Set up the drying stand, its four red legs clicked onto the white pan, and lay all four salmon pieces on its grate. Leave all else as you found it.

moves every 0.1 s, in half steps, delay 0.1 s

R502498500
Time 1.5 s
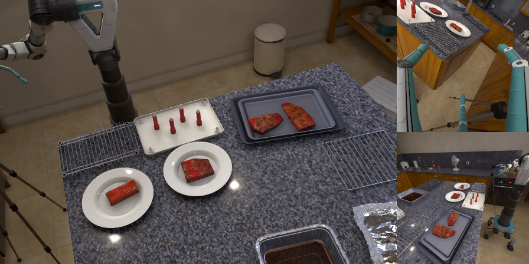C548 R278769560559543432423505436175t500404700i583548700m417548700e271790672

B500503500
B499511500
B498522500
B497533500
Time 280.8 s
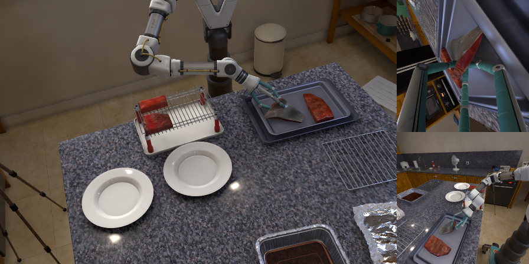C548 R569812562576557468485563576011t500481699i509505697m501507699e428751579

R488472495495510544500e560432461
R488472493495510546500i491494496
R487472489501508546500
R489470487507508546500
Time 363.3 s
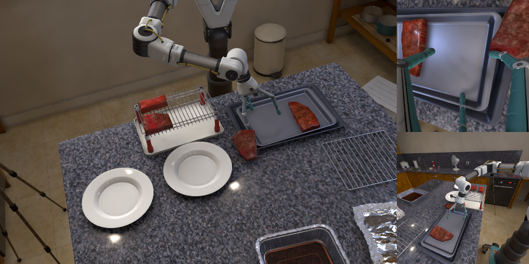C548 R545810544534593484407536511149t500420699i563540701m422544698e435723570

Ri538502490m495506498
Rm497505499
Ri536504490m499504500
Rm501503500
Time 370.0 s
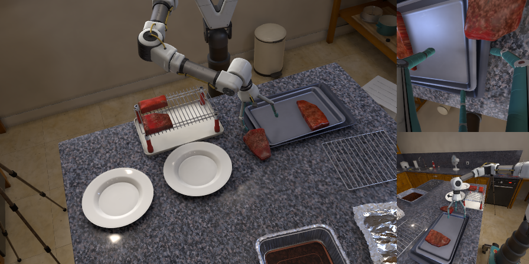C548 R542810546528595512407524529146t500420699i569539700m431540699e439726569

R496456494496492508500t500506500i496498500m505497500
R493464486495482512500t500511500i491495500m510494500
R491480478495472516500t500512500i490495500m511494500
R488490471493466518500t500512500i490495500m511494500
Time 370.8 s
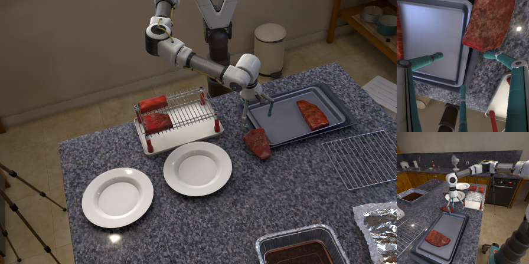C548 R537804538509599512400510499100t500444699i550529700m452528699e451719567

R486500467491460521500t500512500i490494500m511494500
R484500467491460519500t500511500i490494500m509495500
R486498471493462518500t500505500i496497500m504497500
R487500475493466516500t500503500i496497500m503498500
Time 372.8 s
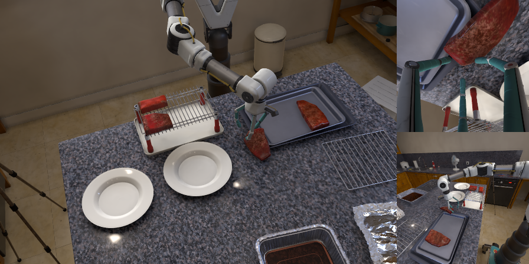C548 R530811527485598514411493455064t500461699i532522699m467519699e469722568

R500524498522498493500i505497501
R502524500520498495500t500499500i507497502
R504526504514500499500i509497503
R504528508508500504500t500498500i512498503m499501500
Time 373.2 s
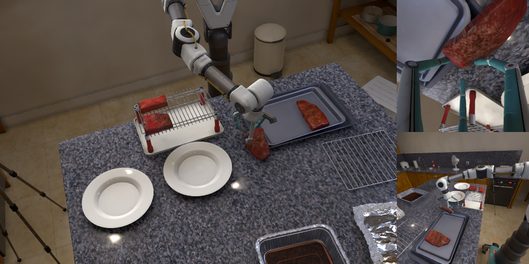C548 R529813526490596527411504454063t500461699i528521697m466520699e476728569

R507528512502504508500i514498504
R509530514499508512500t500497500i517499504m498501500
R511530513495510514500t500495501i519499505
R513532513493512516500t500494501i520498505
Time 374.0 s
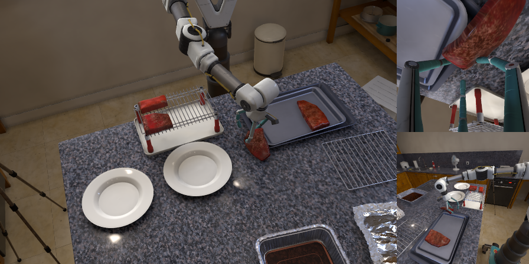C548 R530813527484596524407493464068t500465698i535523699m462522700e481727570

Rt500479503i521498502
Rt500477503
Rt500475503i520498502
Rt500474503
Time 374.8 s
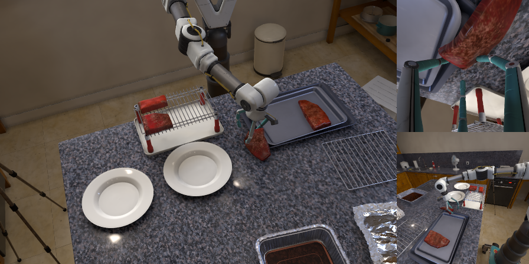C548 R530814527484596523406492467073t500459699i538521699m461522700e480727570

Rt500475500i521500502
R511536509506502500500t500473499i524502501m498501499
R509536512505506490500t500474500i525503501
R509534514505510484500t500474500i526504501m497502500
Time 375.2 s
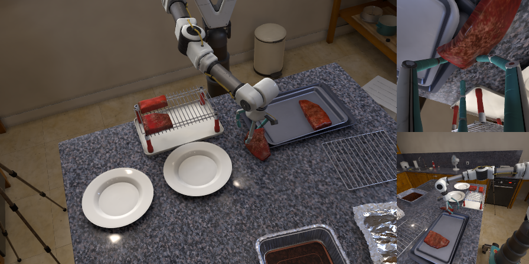C548 R530814527484596523406492467076t500456699i538521699m461522700e480727570

R509532516503512486500t500474499i527506501m497502500
R513530517502514492500t500475499i528508502m497502500
R517528519500512496500t500475499i530511502m496502500
R517528519500512500500t500477499i530513502m496502500
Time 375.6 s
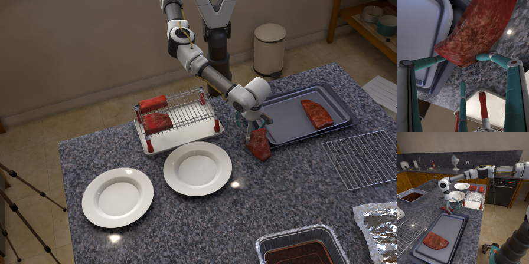C548 R531815528494598521403500475085t500449699i542519697m457525699e468727568

R517528517502510502500t500474498i531516501m495503500
R517528517504510502500t500475498m497502500
R517530517504510504500t500472497i530519499m495503500
R515530515506508504500i529519499m497502500
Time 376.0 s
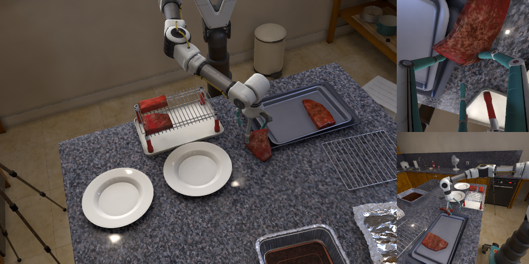C548 R532815529496598517402499481093t500448700i548521698m452528699e466726568

Ri527520499
R511530511508502502500t500471498i525520500
Ri524520500
Ri523521500
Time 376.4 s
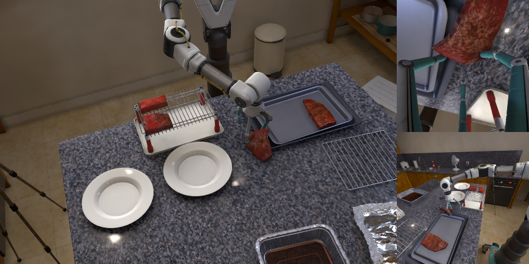C548 R532814529496599516401498485098t500448699i551523698m450529699e466726568

Ri522521500
Ri521521500
Ri521521499
Ri521521499
Ri520521499
Ri520522500
hold
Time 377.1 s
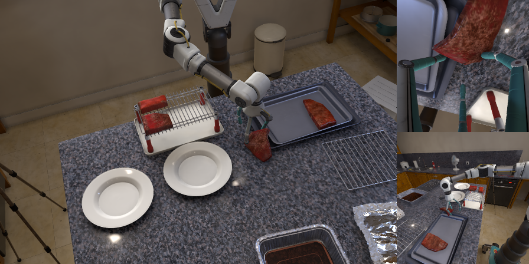C548 R532814529496599516401498484098t500448699i550527698m450529699e465726568

R509530510
Ri519518499
Ri519518499
hold
hold
hold
Ri519517499
hold
hold
hold
Ri519516500
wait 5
Ri519515499
hold
R509530510508502502500t500471498m499501500
R511532513506504502500t500468497i522517498m497502500
R511532515506506500500t500471498i520516499m499500500
R513532517506506500500t500465497i524518498m495503500
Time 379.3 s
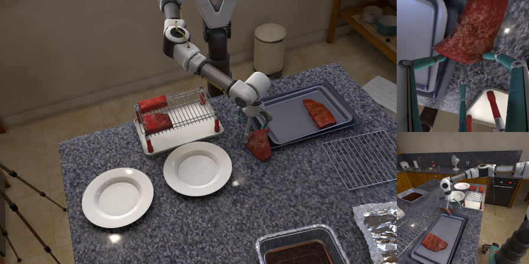C548 R532814529496599516401498485101t500448699i551530699m449530699e465726568

R513532517508506502500t500470498i519516499m500499500
R513532517508506504500t500465497i524519498m496502500
R513534517508506504500t500471497i519516499m501499500
R513534517t500465496i523519498m496503500
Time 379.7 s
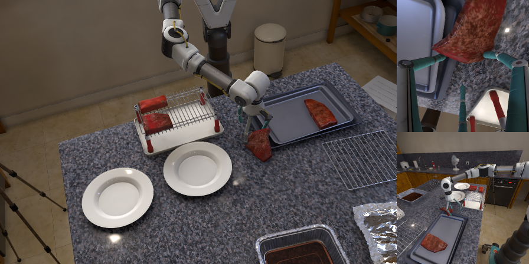C548 R533815530497599515401499489106t500447700i555530699m445531699e464725567

R513534519508504502500t500469497i518517498m501500500
R515534519508504502500t500463496i522520497m496502500
R513536519508504504500t500459495i527523496m493504500
Rt500457495i527524495m491505500
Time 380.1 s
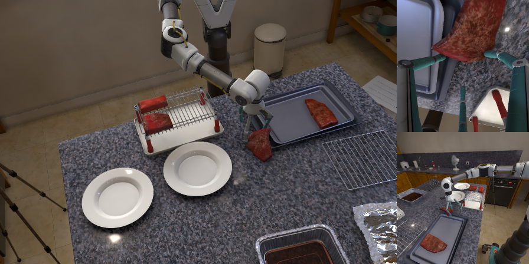C548 R534815531498599514400499492109t500447699i557531699m444532700e463725567

Ri526524495
hold
Ri525525494
R511536511510500503500
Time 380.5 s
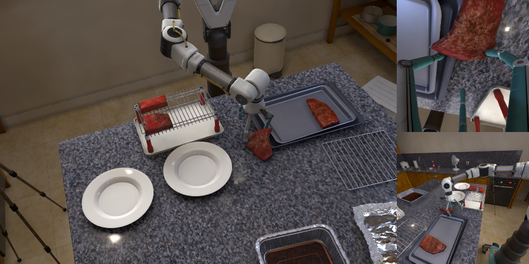C548 R534814532498599513400499493121t500443700i561532699m436537700e463725567

Ri525526494
hold
Ri524526493
R509536512i524526493
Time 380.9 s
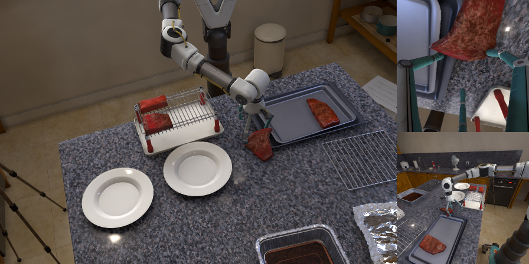C548 R534814532498599514400499493122t500442700i561533699m436537700e463725567

Ri524527493
hold
Ri524527493
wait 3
Ri525527492
hold
Ri525527492
Ri525527492
hold
Ri524527492
hold
hold
Ri500498501
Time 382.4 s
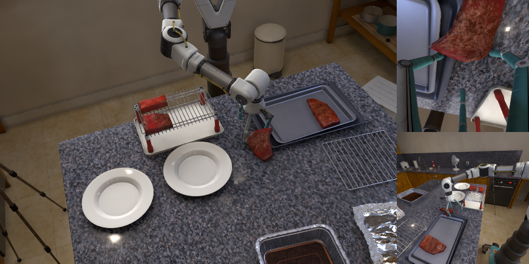C548 R534817532498599515400499493157t500419698i581560692m435537700e464727568

Rt500493498i486488507
Rt500499500i482482508
Rt500503501i478478509
Rt500507502i475474509
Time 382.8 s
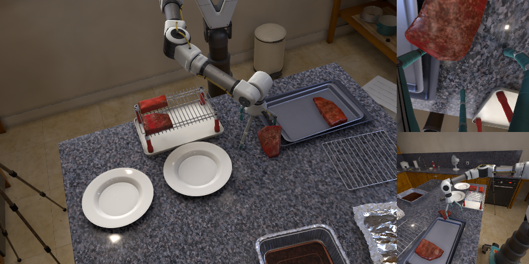C548 R535817532496599514400497493166t500408696i581562692m435537700e465726568

Rt500511503i472470509
Rt500513503i471469508
Rt500514503i472469507
Rt500516503i474468506
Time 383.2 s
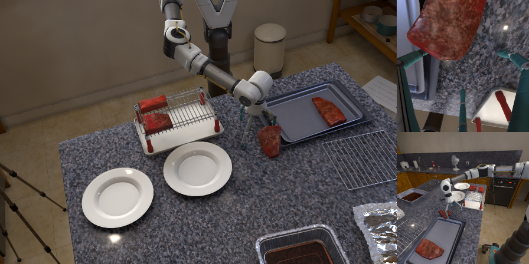C548 R535817532495599513400496493154t500412697i572552696m435537700e465726568

Rt500517503i476468505
Rt500517503i480469505
Rt500516502i483471504
Rt500514502i486474503
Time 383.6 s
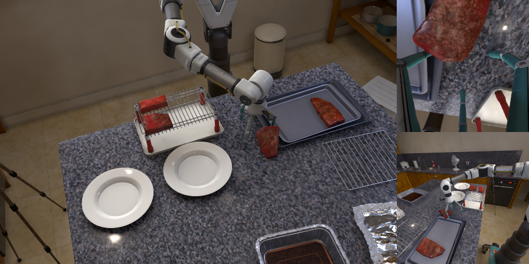C548 R535816532495599513400496494136t500421699i560537699m435537700e465725567

Ri489478503
Rt500510501i491483502
R501522512t500506501i496489503m497502500
R501524514512500495500t500504501i499492503
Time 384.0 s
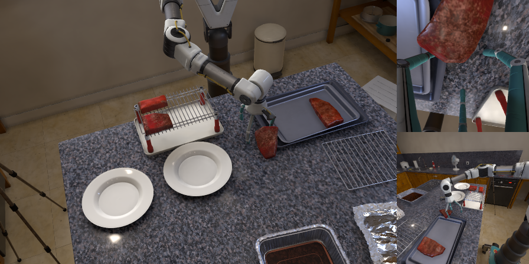C548 R535816532495599513400496494127t500427700i557525700m435537700e465725568

R501524516510502495500i501495503m498501500
R501526518t500496501i508500503m496503500
R501528518512502497500t500499501i505499503m499500500
R503528516512502497500t500491500i509509503m495503500
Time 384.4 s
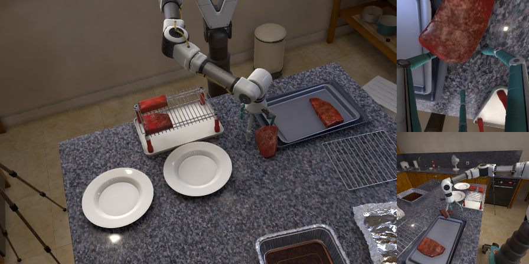C548 R536816533497599512400498495129t500429701i560523701m432539700e463725567

R503530516512502497500t500494499i509506502m499500500
R503530516t500485498i514511501m495503500
R503532514514502497500i513512500m499501500
R503532514t500478497i519517499m494504500
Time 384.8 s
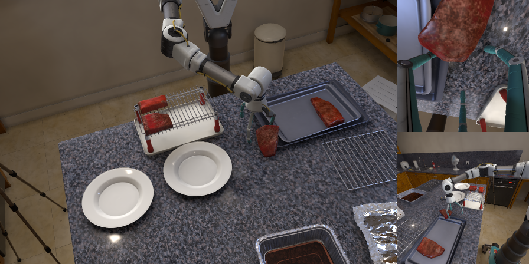C548 R537816534497599510400498497137t500428702i566525702m429541700e462725567

R503534512514504497500t500472495i523522496m493504500
Rt500471494i524524495
R494534502516502497500t500481494i522524493
Ri519524492
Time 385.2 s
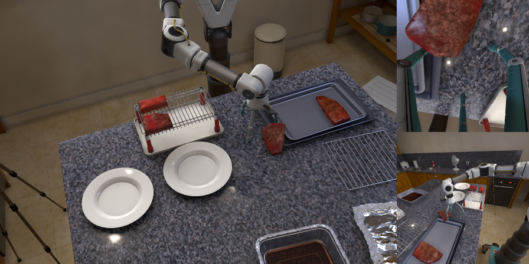C548 R539816537497600509400497497168t500403699i575534703m420546700e463725567

Ri513521493
Rt500498499i503514496
Rt500502501i496507500
Rt500505502i491502502
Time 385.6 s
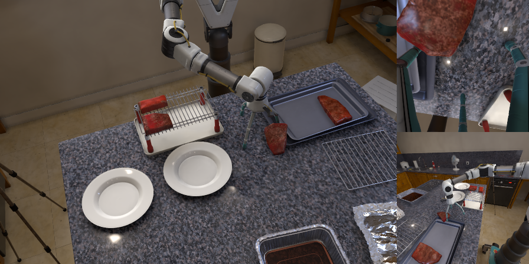C548 R538818536498599511400498496175t500395695i596559693m420546700e462726567

Rt500508503i487497505
Rt500510504i484492507
Rt500511504i481489508
Rt500512504i478487509
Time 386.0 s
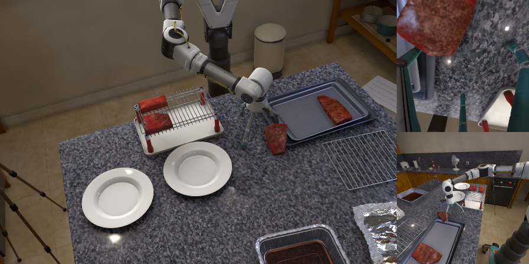C548 R538818536498599511400499497175t500398697i595562692m420546700e462726567

Rt500512504i475484510
Rt500513504i473481511
Rt500514504i470478512
Rt500515505i468476513
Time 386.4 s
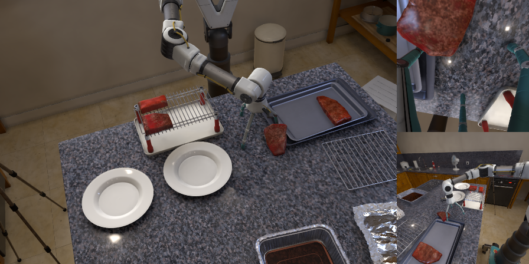C548 R538818535498599511400499497175t500401697i593559692m420546700e462726567

Rt500515505i467475513
Rt500515505i468473512
Rt500515504i468473511
Ri469473510
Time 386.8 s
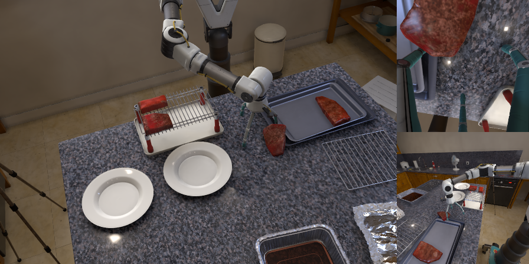C548 R538817535498599510400498498175t500405699i585553697m420546700e462725567

Rt500514504i470474509
Ri471474508
Ri473475508
R497518512510500499500t500511503
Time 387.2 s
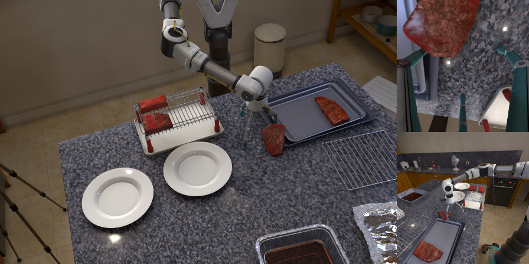C548 R538817535497600509400497498170t500408700i578547699m420546700e462725567

R495508516504500504500
R493502522500500506500t500510502i479480506
R491496527498500506500i483485504
R490490531498498506500t500509502i491494502
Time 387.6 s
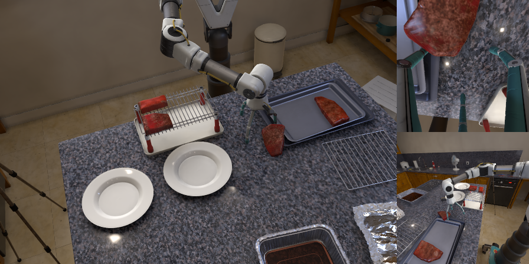C548 R537816536495600506400495499156t500410700i564530705m420546700e461723567

R486486529500500506500t500507502i501502500
R485474523500500504500i517515496e488474499
R487460517498500502500t500505501i516515494m501500500e484468499
R493450510t500500499i508510494m506497500
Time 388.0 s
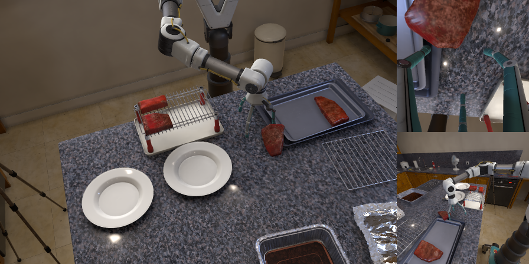C548 R536814540493600505400493499155t500411700i563531706m420546700e459721567

R497450510496498498500t500497499i498501497m510494500
R507456510496498498500t500495499i493497499m510494500
R517466509494496498500i491495499m509494499
R525476511494496498500i491495499m510494499
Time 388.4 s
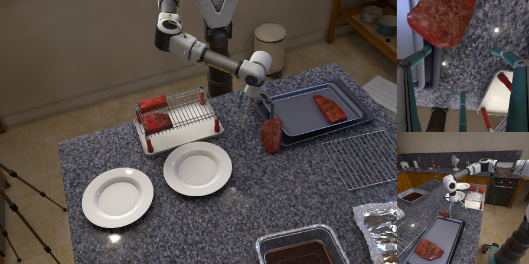C548 R534807541492600502400492498153t500412700i568539700m430541700e457715567

R529482512494494498500i491495500m510494500
R529488512494494498500i489494500m511494500
R529490510i489494500m512494500
R531490510494496498500i490494500m511494500
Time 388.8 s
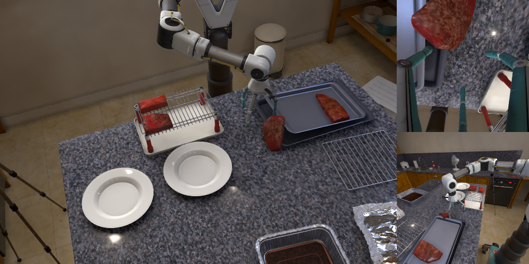C548 R538804542491600498401491495131t500415702i556532700m442533699e461713567

R533488512494496498500i491495500m511494500
R533488512494494498500t500505500i489494500m511494500
R531488512494494498500t500527501i468481494m532481495
R529490512494494498500t500550498i446469481m553469482
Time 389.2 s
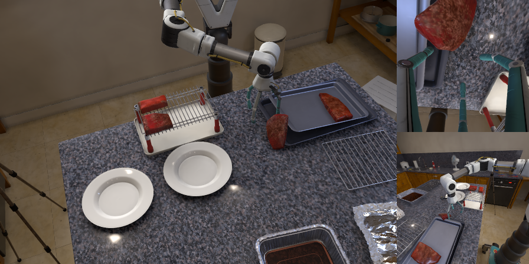C548 R543803543490599494401490493102t500421702i540524699m459524699e467711567

R527490511494494500500t500560491i441466472m559465472
R525494511494494500500t500499497i528516507m473515506
R527494509494496500500t500483500i541528513m461527512
R527494509494496502500i539528511
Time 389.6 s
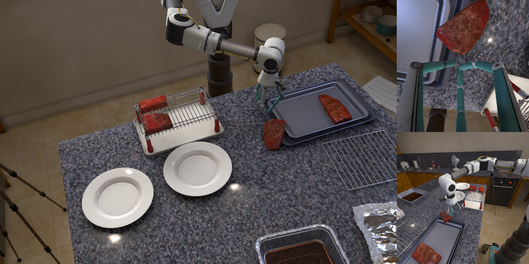C548 R548802545490599491401489490013t500472698i504497689m494498689e470710568

R527494511494496502500
R527494511494494502500
R525494511494496502500
R519494509494496500500
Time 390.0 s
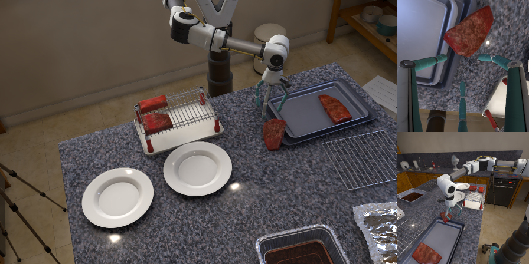C548 R552801546489599487402488488086t500450700i543524700m457524700e474709568

hold
hold
hold
R525498517512502495500
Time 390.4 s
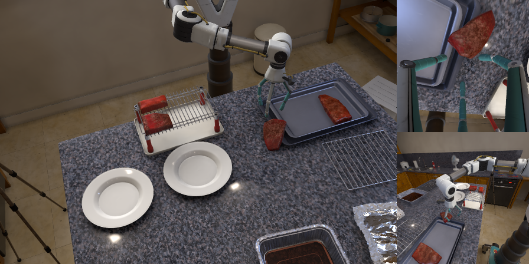C548 R554801546489598484402487487086t500450700i543524700m457524700e476709569

R550500533524502491500
R575500548533504484500
R585502555537504482500
R585504555537504482500
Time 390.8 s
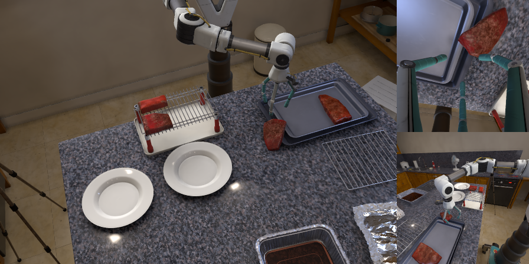C548 R561801551494600496401493487086t500450700i543524700m457524700e479712569

R577512552535502482500
R558528539525502487500
R538544526516502491500
R517552513508502496500
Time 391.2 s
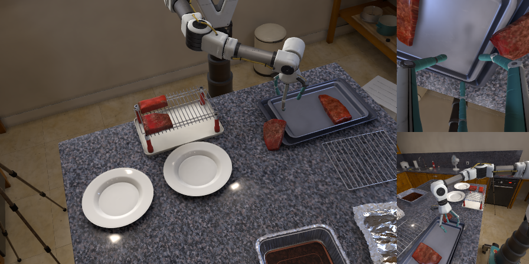C548 R576804562505598518401507489086t500450700i543524700m457524700e488724572

R500552506
R486536499
R474518493
R465504490
